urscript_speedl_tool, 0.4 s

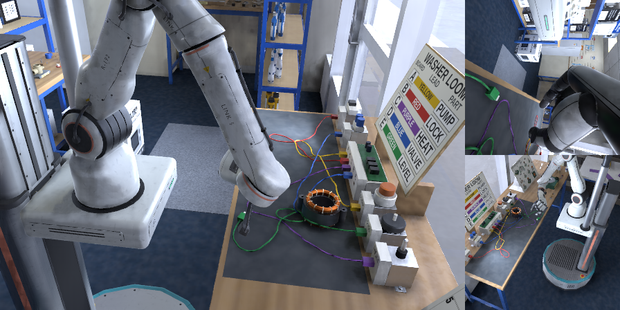R 80 592 842, 47 61 64, -78 -5 63, 27, tips 21 33 176, 22 100 178, 9 62 105, -14 57 94, -30 55 85. Base. Camera 1555, 1 52 85, 100 -3 0

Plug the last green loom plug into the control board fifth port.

speedl(in_tool([0.127, -0.009, -0.108, -0.09, 0.01, -0.08]), a=5)
rq_move(205)
set_thumb([0.000, 0.000, 0.000])
set_index([0.000, 0.000, 0.000])
set_middle([0.000, 0.000, 0.000])
set_ring([0.000, 0.000, 0.000])
set_little([0.000, 0.000, 0.000])
set_base([0.000, 0.000, 0.000])
